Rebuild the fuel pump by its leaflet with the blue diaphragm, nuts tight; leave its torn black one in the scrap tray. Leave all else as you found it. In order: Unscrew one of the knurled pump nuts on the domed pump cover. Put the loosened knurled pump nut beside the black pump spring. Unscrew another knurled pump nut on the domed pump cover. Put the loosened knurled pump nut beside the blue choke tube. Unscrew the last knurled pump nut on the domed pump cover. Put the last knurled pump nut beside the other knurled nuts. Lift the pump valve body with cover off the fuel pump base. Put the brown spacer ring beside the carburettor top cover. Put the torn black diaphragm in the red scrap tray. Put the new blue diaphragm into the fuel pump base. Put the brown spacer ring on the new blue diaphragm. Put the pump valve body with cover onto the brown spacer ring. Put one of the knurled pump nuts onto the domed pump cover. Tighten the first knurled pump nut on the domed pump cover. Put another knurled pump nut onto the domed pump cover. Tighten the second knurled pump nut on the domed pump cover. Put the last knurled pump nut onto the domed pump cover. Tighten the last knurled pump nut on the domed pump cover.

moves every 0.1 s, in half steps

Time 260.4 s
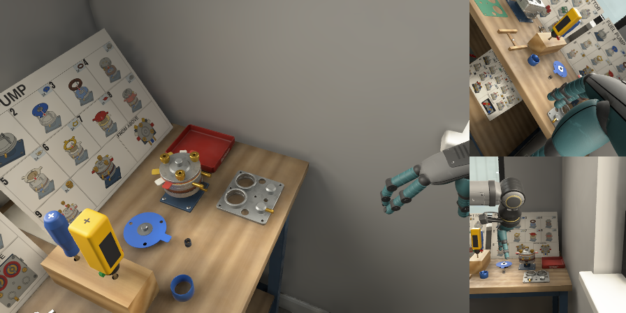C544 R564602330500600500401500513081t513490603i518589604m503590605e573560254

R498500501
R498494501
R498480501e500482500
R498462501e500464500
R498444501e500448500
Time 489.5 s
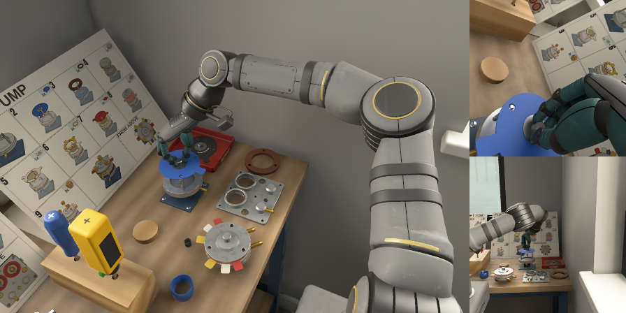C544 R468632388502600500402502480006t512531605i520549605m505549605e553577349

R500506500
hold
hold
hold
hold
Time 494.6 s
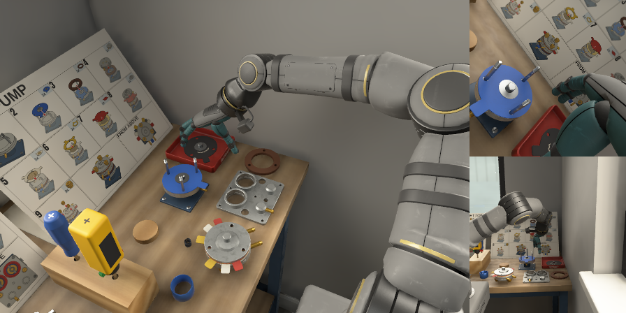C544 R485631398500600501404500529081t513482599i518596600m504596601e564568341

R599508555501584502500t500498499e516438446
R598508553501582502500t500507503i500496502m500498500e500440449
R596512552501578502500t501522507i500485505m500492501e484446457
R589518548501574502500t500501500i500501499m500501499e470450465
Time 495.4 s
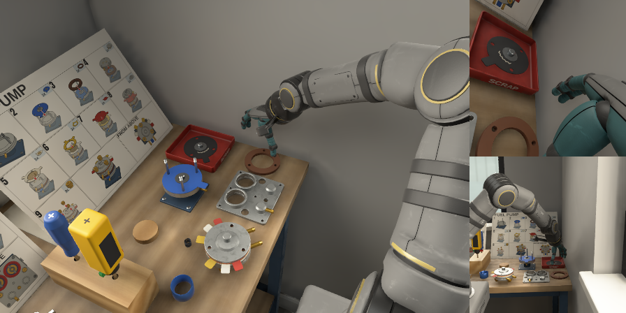C544 R511641412499600502448498586081t513482599i518597599m504597601e560554331

R514560507
R506536504
hold
hold
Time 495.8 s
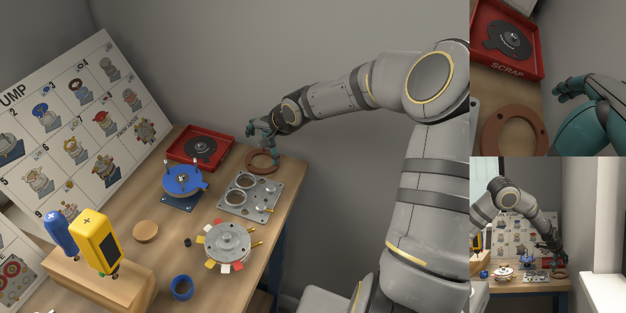C544 R513647412499600502450497586081t513482599i518597600m504597601e558556334

hold
hold
R499514498
R499528498499498498500
R499540498
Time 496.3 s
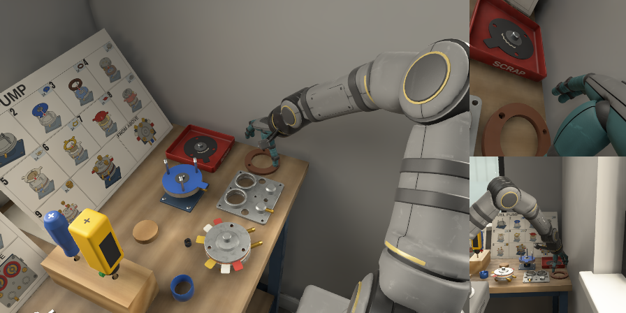C544 R513649412499600502450498586081t513482599i518597600m504597601e558556334

R500540500
R499536498
R499528498
R497518499
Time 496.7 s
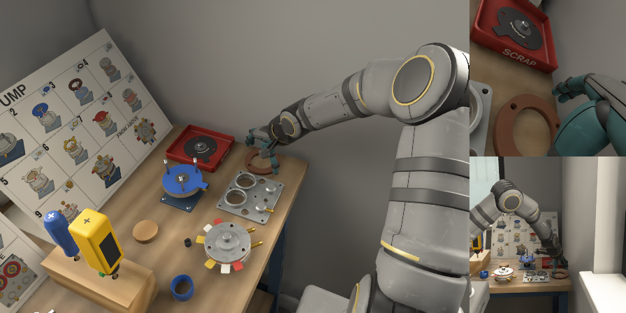C544 R513655412499600502449498586081t513482599i518597600m504597601e556559337

R500510500
hold
hold
hold
Rt500505503i500493504m500495503
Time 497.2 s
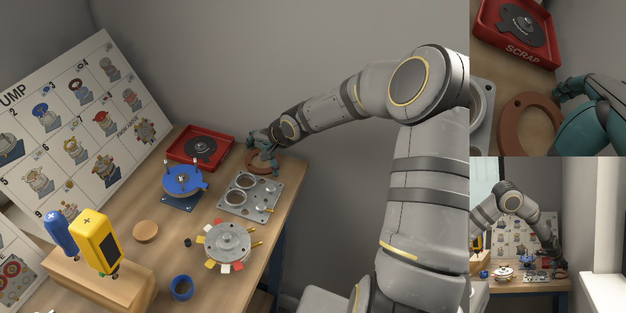C544 R513656412499600502449498586081t513482599i518597600m504597601e556559337

Rt500510505i500488505m500489504
Rt500510505i500485505m500488504
Rt500508503i500488502m500489502
Rt500498499i500497501m500493501
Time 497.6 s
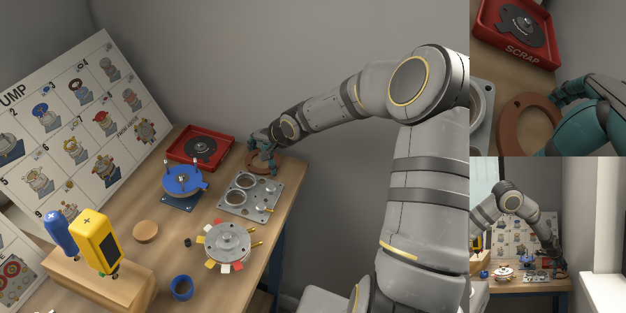C544 R513656412499600502449498586081t513488603i518585604m504585605e556559337

Rt500497499m500499501
Rt500506502i500495501m500499500
Rt500512503i500493501
Rt500512503i500492501m500496500
Rt500511503i500491502m500495501
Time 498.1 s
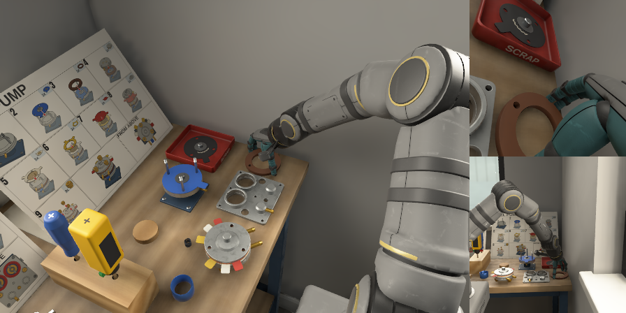C544 R513656412499600502449498586081t513488603i518584605m504585605e556559337

Rt500510503
hold
Ri499491501
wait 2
R499484498
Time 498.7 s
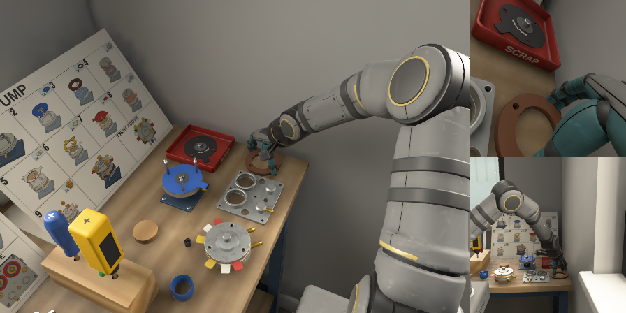C544 R513656412499600502449498586081t512487603i518583605m503584605e556559337

R500466500
R498442501
R498428501500502500500
R496422500500508500500
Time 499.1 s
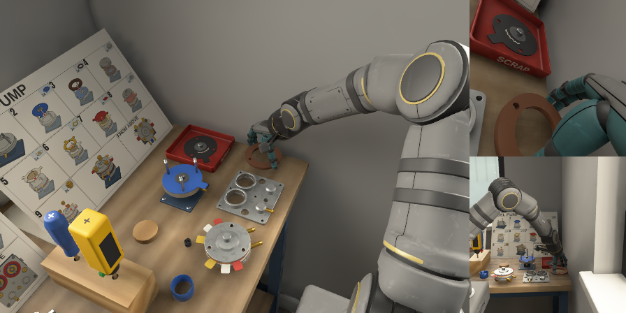C544 R513649412499600502449498586081t512487602i518583605m503583606e558556334

R492424497500518500500
R488436494500532500500
R486446493499548498500
R482458491499562498500e396456454
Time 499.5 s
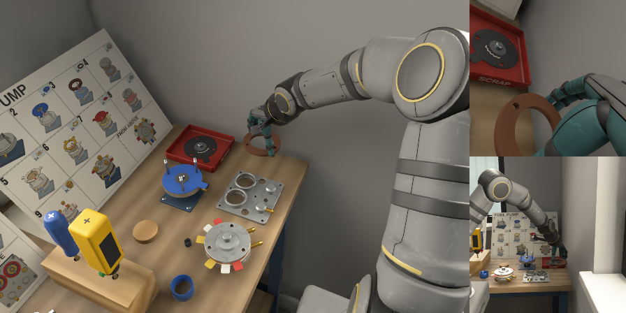C544 R512638411500600501462499593081t512487602i518583605m503583606e550549328

R480460492499572498500e393466456
R478464491502578499500e406478461
R476466492502578499500e419488470
R470470488504570498500e437496479
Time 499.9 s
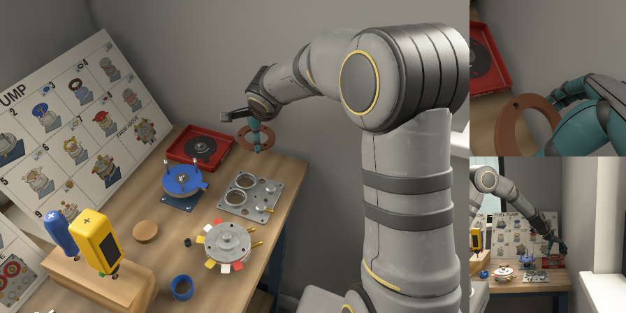C544 R508633409500600501502499600081t512487602i518583605m503583606e535544322

R461476483501560497500
R448482474501546497500
R436488468501532497500
R426494462
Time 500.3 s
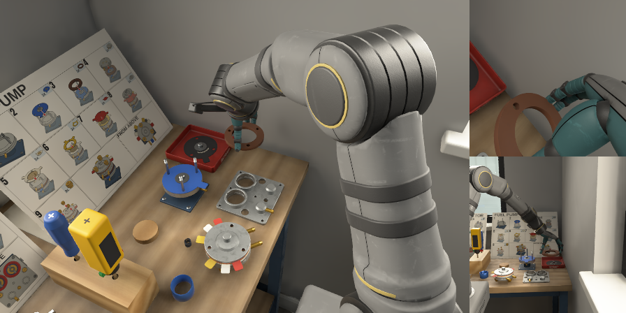C544 R501629406501600501531498595081t512487602i518583605m503583606e527544320

R420498458
R415500456
R414500455
R414500455
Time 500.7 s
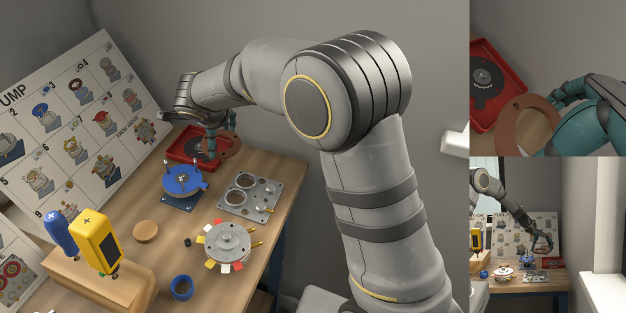C544 R488629399502600502534498594081t512487602i518583605m503583606e522545318

R414500455
R418502457
R424504461
R435506467
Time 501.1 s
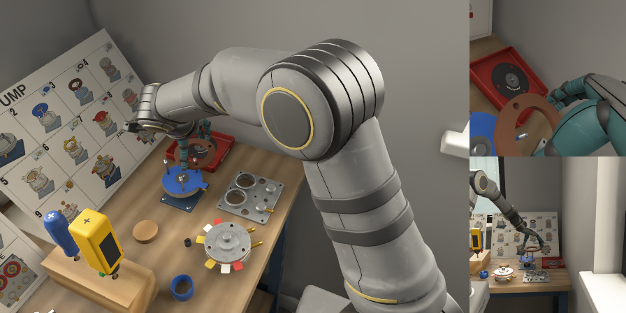C544 R474629392501600502534498594081t512487602i518583605m503583606e517547318

R447510472
R465508481
hold
hold
